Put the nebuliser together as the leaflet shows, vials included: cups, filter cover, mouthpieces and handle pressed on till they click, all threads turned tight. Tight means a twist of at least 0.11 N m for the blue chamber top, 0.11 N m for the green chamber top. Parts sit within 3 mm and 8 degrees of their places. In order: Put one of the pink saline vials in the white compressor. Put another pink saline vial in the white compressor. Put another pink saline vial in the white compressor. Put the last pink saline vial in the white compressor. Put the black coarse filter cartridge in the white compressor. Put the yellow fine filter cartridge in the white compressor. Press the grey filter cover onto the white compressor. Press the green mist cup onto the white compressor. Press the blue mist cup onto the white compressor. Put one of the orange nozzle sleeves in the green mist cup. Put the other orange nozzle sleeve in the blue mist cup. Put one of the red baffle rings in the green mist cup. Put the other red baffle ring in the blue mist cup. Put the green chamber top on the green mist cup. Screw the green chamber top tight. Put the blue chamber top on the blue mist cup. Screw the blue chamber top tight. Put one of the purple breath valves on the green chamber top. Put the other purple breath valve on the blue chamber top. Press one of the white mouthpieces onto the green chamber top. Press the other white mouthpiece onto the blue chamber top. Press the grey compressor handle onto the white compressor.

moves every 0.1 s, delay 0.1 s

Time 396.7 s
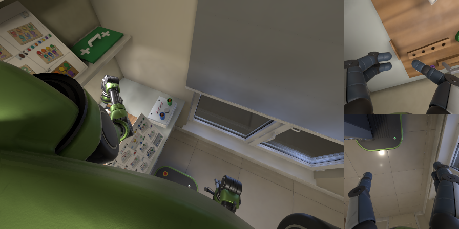C563 R563732237505599510542489590126t500425646i512574647m488574647e535642175 L392713375503600501424503435038t500528630i512473631m488474631e437646308 E525562

L446504446499465502500
L448505438499466502500
L453508431499470501500
L457510427499475501500
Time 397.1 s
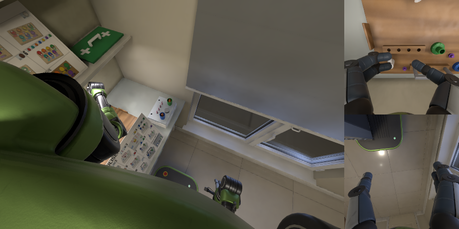C563 R563732237505599510542489590126t500425646i512574647m488574647e535642175 L375715359501600501455502411038t500528630i512473631m488474631e430646302 E525562

L463512423499478501500
L467512421499479501500
L472512419498479501500
L475512420499480501500
